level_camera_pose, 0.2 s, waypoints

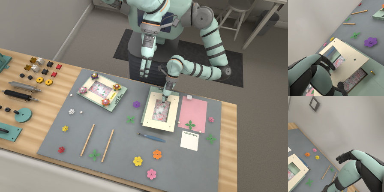R 34 496 394, 0 100 0, -25 0 -97, 81, tips 13 -10 103, 18 89 104, 3 90 105. L 146 831 435, 0 100 0, 24 0 97, 24, tips 13 -14 91, 13 -63 92, 6 -38 53. Base. Camera 911, 3 88 47, 100 -4 0
R508624348500600500475500403081t500500500i500500500m500500500 L536708359500600500524500597024t500500500i500500500m500500500 B500500500

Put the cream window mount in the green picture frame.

L535711361500600500526500597009t500491498i501509496m500500501
